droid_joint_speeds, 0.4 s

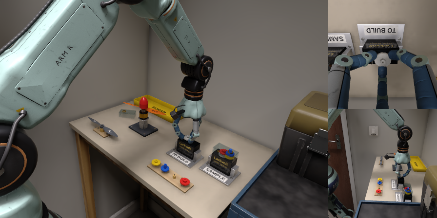R joints 3 31 97 0 45 -62, 510 -30 76, 0 0 -100, 52 86 0, 25, tips 0 -20 146, 18 11 146, -18 11 146. Torso joints 285. Base. Camera -65 -407 510, 68 59 -44, 67 -74 5

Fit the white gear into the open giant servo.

[0.00, 0.00, 0.00, 0.00, 0.00, 0.00, 0.83, 0.000, -0.015, 0.006, 0.021, 0.011, 0.009, -0.023, 0.011, 0.009, 0.000, 0.000, 0.000, 0.000]
